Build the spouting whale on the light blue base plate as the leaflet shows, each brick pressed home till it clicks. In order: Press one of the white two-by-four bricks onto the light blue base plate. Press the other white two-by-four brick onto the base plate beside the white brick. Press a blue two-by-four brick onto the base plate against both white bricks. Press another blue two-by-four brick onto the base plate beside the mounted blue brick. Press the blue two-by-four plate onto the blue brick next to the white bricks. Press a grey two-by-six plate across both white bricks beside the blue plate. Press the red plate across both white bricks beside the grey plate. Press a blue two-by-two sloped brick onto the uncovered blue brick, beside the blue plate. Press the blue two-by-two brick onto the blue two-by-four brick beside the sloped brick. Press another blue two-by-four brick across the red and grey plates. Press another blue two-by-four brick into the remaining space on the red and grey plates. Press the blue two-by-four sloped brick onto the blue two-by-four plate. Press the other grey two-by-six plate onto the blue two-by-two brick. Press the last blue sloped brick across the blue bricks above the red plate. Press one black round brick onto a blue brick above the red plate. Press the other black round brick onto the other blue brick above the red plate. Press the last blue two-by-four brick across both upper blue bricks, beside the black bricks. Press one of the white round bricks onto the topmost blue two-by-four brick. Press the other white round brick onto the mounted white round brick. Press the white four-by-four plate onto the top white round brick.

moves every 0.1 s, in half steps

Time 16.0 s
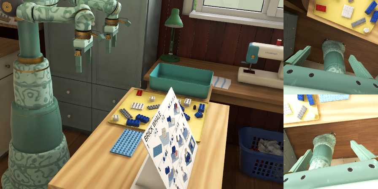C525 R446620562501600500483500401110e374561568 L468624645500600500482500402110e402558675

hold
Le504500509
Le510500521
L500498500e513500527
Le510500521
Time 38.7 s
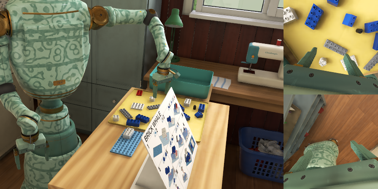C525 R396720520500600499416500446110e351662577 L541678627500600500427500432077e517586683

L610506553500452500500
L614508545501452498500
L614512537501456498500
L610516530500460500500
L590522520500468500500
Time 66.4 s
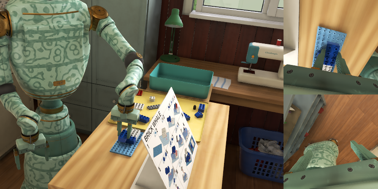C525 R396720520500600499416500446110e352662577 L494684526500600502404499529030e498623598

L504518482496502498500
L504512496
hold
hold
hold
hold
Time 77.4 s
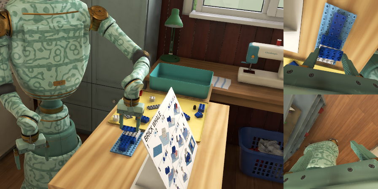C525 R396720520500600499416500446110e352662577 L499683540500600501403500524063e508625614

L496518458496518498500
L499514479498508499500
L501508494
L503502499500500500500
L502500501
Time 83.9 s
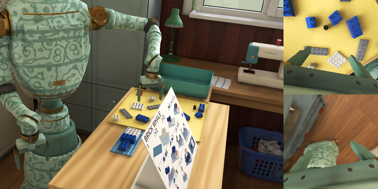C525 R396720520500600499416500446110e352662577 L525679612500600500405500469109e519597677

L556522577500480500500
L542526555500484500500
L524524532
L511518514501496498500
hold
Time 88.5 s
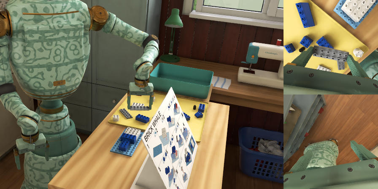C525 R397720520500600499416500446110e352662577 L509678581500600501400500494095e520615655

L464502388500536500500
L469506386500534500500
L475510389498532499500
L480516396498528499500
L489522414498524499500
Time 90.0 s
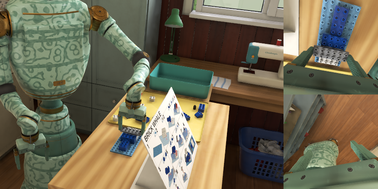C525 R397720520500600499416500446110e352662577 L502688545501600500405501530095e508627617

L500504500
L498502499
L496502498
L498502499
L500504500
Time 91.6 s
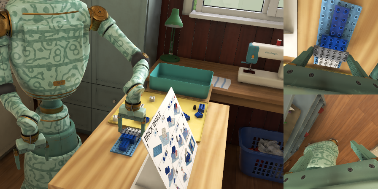C525 R396720520500600499416500446110e352663577 L501689544501600500405501530095e507628616

L499498502
L499496502
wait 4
L500498500
hold
L500496500
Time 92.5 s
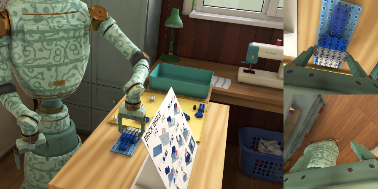C525 R397720520500600499416500446110e352662577 L501689544501600500405501530095e507628616

hold
hold
hold
L500502500
L500504500499500502510
L499502502499500502509
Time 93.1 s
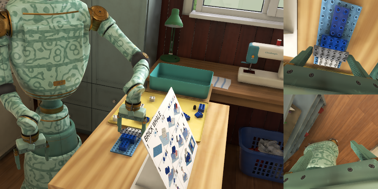C525 R397720520500600499416500446110e352662577 L501689544500600500405500530105e507628616

L499498502500500500500
hold
L500498500
L500486500
L501474507
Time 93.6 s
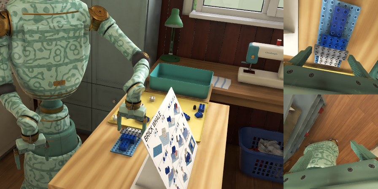C525 R397720520500600499416500446110e352662577 L501688544500600500405500530104e507628616

L503466530500508500500
L505466558500516500500
L506472590500524500500
L509478612500532500472
L509482621502538501500
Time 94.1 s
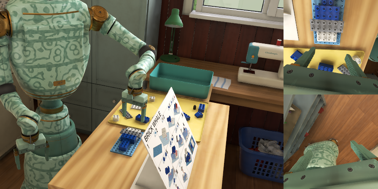C525 R397720520500600499416500445110e352662577 L503680565501600499413501549076e516623634

L508486623502542501500
L508490623502544501500
L509492625502544501500
L509494625502544501500
L509496625502544501500
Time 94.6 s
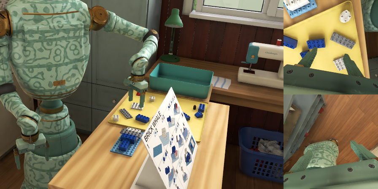C525 R397720520500600499416500446110e352662577 L505677598501600499439501579076e520610665

L507498624502544501500
L508498623502544501500
L509500621502544501500
L511502622502544501500
L509506621502544501500
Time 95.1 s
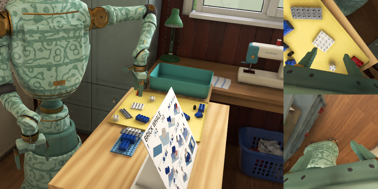C525 R397720520500600499416500446110e352662577 L508678631500600500476500597076e515580686

L509508621499542502500
L508512618499540502500
L510514610500536500500
L508520591502528501500
L505522567502520501500
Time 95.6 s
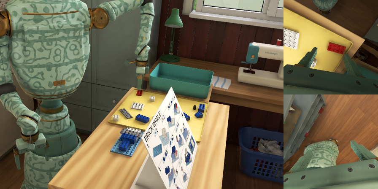C525 R396720520500600499416500446110e352662577 L510682660500600500509500600076e509561689

L503522539500514500500
L500516518500508500500
L499510506
hold
hold
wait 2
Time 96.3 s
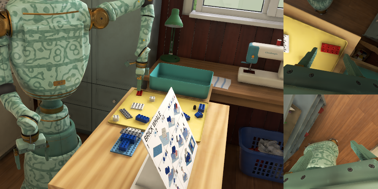C525 R397720520500600499416500446110e352662577 L510685664500600500514500599076e510562689

hold
hold
L499500497
hold
L500500500
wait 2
L502512501499498497500
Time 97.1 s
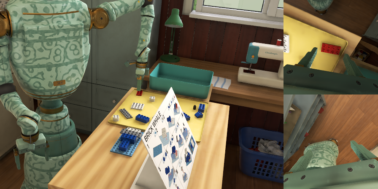C525 R397720520500600499416500446110e352662577 L510686663500600500514500599076e510563689

L504524502
L504530502
L500528500500498500500
L498520499
L499512497
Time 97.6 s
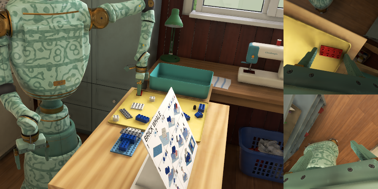C525 R397720520500600499416500446110e352662577 L510693663500600500512500599076e512570689

L500506491
L498502486
L496498482
L496498480
L498500481
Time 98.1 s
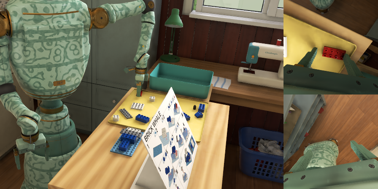C525 R396720520500600499416500446110e352662577 L510693659501600500512500599076e512572689

L498500486
hold
L500500504
L501500512
L502498514
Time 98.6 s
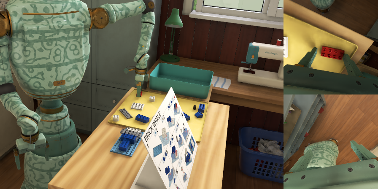C525 R397720520500600499416500446110e352662577 L510693659501600500512500599076e512572689

L500498509
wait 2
L500500500
hold
L500504500
L500510500
L499510502
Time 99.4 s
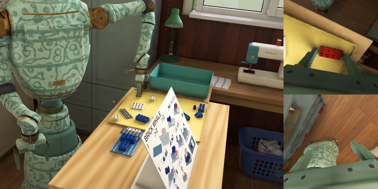C525 R396720520500600499416500446110e352662577 L510694660501600500512500599076e513573689

L499506502
hold
hold
L500500500499500502460
L500500500499500502460
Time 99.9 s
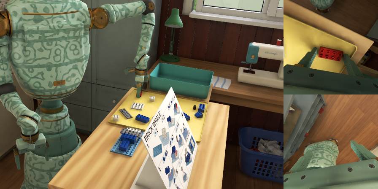C525 R397720520500600499416500446110e352662577 L510695660500600500512500599076e513573689

L500500500500500500460
L499500497498502499490
L499500497498500499490
L500500500500500500490
L500500500
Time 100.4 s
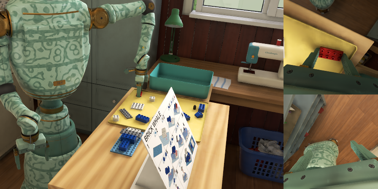C525 R396720520500600499416500446110e352662577 L510695660500600499512501599063e513573689

hold
hold
L500486500
L499470497e489476508
L498452486
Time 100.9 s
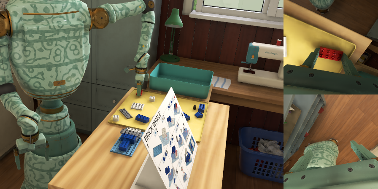C525 R397720520500600499416500446110e352662577 L510692660500600499513500599063e512571689

L495444464500498500500
L495450426500490500500
L494464392500480500500
L492474377500470500500
L491480375500460500500
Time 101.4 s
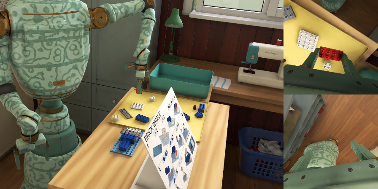C525 R397720520500600499416500446110e352662577 L509681638500600500498500600063e513573688

L492486373498450499500
L492490373498446499500
L492492373498444499500
L493494371500444500500e516614414
L493498371500444500500
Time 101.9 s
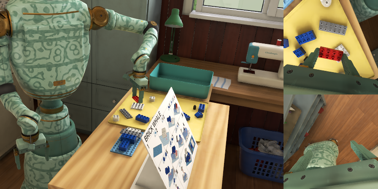C525 R397720520500600499416500446110e352662577 L507678604500600500451500587063e519603673

L492500373499444497500
L491504375499442497500
L493508376498444499500
L492514377500448500500
L493518385500454500500
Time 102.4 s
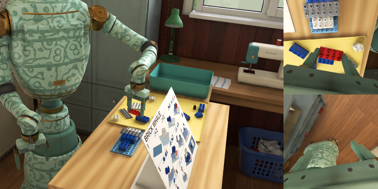C525 R397720520500600499416500446110e351662577 L505679569500600500414500552063e518621641

L495522403498462499500
L496526431496472498500
L499526462499482497500
L501522485499490497500
L501514498
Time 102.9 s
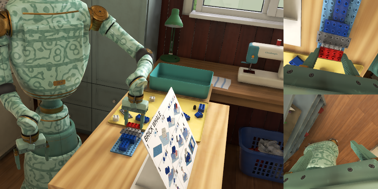C525 R397720520500600499416500446110e351662577 L504685552501600500405501531063e512625625

hold
hold
hold
hold
hold
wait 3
